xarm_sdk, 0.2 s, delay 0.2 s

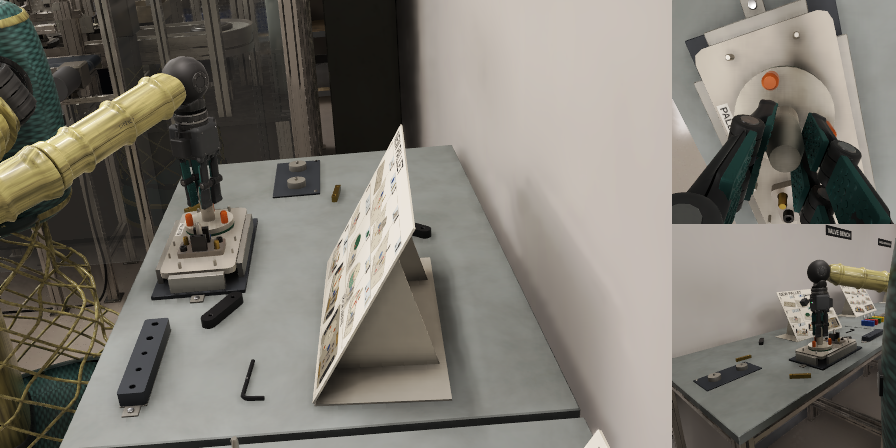R 409 -531 113, 0 0 -100, 57 -82 0, 23. Base. Camera 149 -1936 672, 32 85 -42, 92 -39 -8
arm.set_servo_cartesian([408.8, -530.7, 112.8, 179.9, 0.1, 34.4])
arm.set_gripper_position(178)
base.move(0.0, 0.0, 0.0)

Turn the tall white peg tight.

arm.set_servo_cartesian([412.3, -528.9, 113.5, 180.1, -0.5, -13.9])
arm.set_gripper_position(0)
